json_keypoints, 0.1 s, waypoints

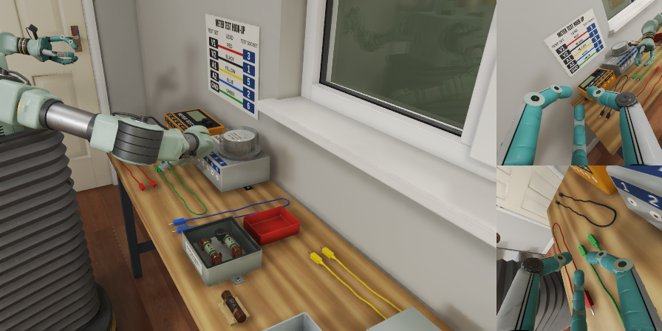R 463 -262 829, 15 83 -53, -4 -53 -85, 26, tips 0 -21 147, 19 10 147, -19 10 147. L 443 233 1105, 67 -73 -15, -74 -67 0, 28, tips 0 22 147, 19 -11 146, -19 -11 146. Base. Camera -245 -1243 1397, 67 59 -45, 66 -75 0
{"right": {"points": [445.6, -361.8, 892.4, 464.2, -249.4, 848.3, 462.5, -274.1, 809.0], "thumb": [0.0, -21.3, 146.5], "index": [18.6, 10.3, 146.7], "middle": [-18.6, 10.2, 146.7]}, "left": {"points": [363.5, 320.4, 1122.8, 425.7, 216.5, 1105.3, 461.2, 248.9, 1105.3], "thumb": [0.0, 22.0, 146.8], "index": [19.2, -10.7, 146.4], "middle": [-19.2, -10.7, 146.4]}, "base": [0.0, 0.0, 0.000]}

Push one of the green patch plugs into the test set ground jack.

{"right": {"points": [458.9, -356.6, 884.0, 474.6, -246.8, 832.6, 471.1, -274.1, 794.6], "thumb": [0.0, -21.4, 146.5], "index": [18.9, 10.5, 146.9], "middle": [-18.9, 10.4, 146.9]}, "left": {"points": [363.0, 320.7, 1122.8, 425.5, 216.9, 1105.4, 460.5, 248.9, 1105.4], "thumb": [0.0, 22.2, 147.1], "index": [19.5, -10.6, 146.9], "middle": [-19.5, -10.6, 147.0]}, "base": [0.7, 0.4, 0.001]}
